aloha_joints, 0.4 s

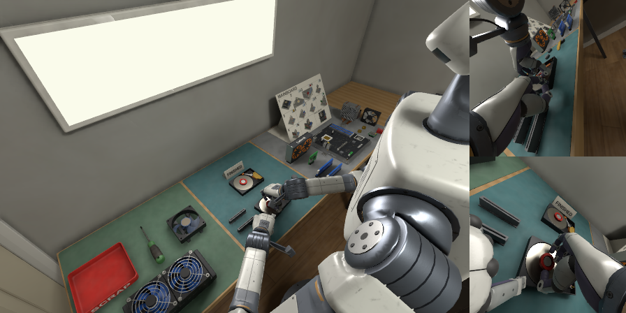R joints -2 19 -43 111 -22 -81 66, 400 -117 18, 0 -1 -100, 94 -34 1, 26, tips 16 19 107, 16 75 108, 6 44 74, -10 41 66, -22 40 59. L joints 28 39 -81 105 36 -20 -7, 359 -1 10, 16 -23 -96, -25 93 -27, 0, tips 33 -78 95, 29 -110 121, 5 -41 64, -10 -38 59, -22 -37 55. Torso joints 840. Base. Camera 160 446 837, 45 -60 -66, -82 -57 -4
[0.493, 0.686, -1.413, 1.824, 0.625, -0.356, -0.117, 0.00, 0.033, -0.078, 0.095, 0.029, -0.110, 0.121, 0.005, -0.041, 0.064, -0.010, -0.038, 0.059, -0.022, -0.037, 0.055, -0.038, 0.326, -0.747, 1.944, -0.385, -1.422, 1.154, 0.27, 0.016, 0.019, 0.107, 0.016, 0.075, 0.108, 0.006, 0.044, 0.074, -0.010, 0.041, 0.066, -0.022, 0.040, 0.059, 0.840, 0.000, 0.000, 0.000]

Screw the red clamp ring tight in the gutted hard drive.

[0.495, 0.682, -1.416, 1.817, 0.622, -0.376, -0.117, 0.00, 0.033, -0.079, 0.095, 0.029, -0.101, 0.124, 0.005, -0.040, 0.065, -0.010, -0.038, 0.059, -0.022, -0.037, 0.055, 0.234, 0.746, -0.980, 1.950, 0.344, -0.841, 0.433, 0.27, 0.016, 0.019, 0.107, 0.016, 0.074, 0.108, 0.006, 0.044, 0.073, -0.010, 0.040, 0.066, -0.022, 0.039, 0.060, 0.840, 0.000, 0.000, 0.000]
